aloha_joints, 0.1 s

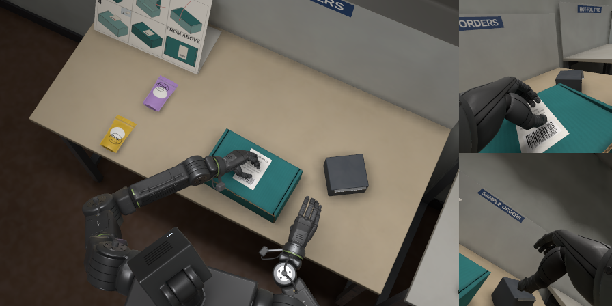R joints -18 42 -35 130 -75 -55 101, 416 -193 199, 83 0 -56, 55 -14 82, 66, tips 13 0 104, 18 79 105, 3 78 106, -10 79 102, -23 80 90. L joints 29 30 -55 95 48 -27 29, 512 -13 123, 1 -60 -80, -89 36 -29, 24, tips 13 -21 105, 17 -57 106, 3 -57 106, -11 -58 102, -23 -60 92. Torso joints 828. Base. Camera -64 -164 1927, 32 12 -94, 30 -95 -3
[0.513, 0.524, -0.958, 1.659, 0.830, -0.479, 0.504, 0.30, 0.013, -0.021, 0.105, 0.017, -0.057, 0.106, 0.003, -0.057, 0.106, -0.011, -0.058, 0.102, -0.023, -0.060, 0.092, -0.317, 0.741, -0.619, 2.264, -1.305, -0.956, 1.763, 0.82, 0.013, 0.000, 0.104, 0.018, 0.079, 0.105, 0.003, 0.078, 0.106, -0.010, 0.079, 0.102, -0.023, 0.080, 0.090, 0.828, 0.000, 0.000, 0.000]

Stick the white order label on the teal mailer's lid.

[0.492, 0.525, -0.978, 1.628, 0.840, -0.429, 0.476, 0.30, 0.012, -0.020, 0.105, 0.017, -0.057, 0.106, 0.003, -0.057, 0.106, -0.011, -0.058, 0.102, -0.023, -0.061, 0.092, -0.315, 0.740, -0.619, 2.262, -1.304, -0.955, 1.763, 0.82, 0.013, 0.000, 0.104, 0.018, 0.079, 0.105, 0.003, 0.079, 0.106, -0.010, 0.079, 0.102, -0.023, 0.080, 0.090, 0.828, 0.000, 0.000, 0.000]
